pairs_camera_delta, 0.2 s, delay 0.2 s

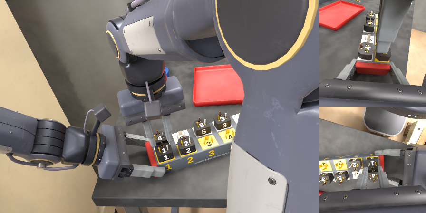R 1 62 559, 17 76 63, -96 28 -8, 23. L -13 110 606, 88 20 43, 24 59 -77, 75. Camera 489, -17 -75 -63

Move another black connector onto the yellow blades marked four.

R: position x=-5 y=-12 z=+27 grip=+14 | L: position x=+0 y=+3 z=+3 rotation rx=-0.2 ry=-0.3 rz=+0.3 grip=-10
